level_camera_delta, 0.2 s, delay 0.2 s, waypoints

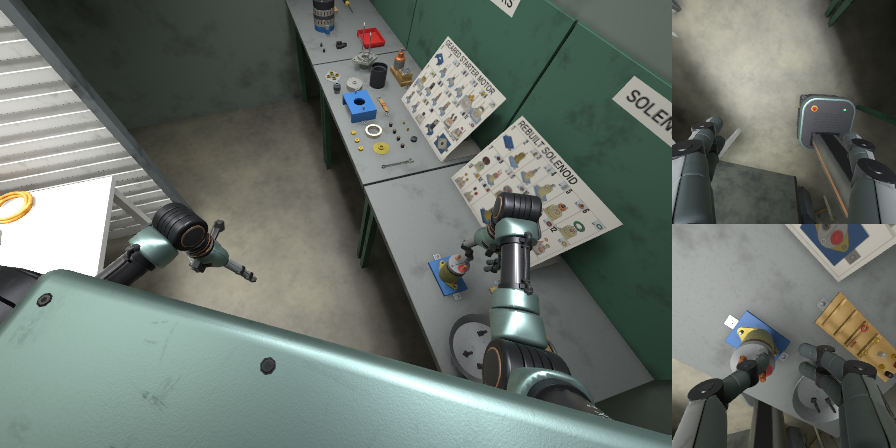R 401 716 299, 11 99 -7, 83 -13 -54, 32, tips 0 -25 146, 12 24 147, -12 24 147. L -288 681 254, 0 100 0, 97 0 -25, 126, tips 0 75 145, 12 -74 147, -12 -74 147. Base. Camera 1660, 0 86 50, 100 0 0

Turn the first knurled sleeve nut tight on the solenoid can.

R500500520501396500501i500500500m500500500 L500500500500500500500 B500500500
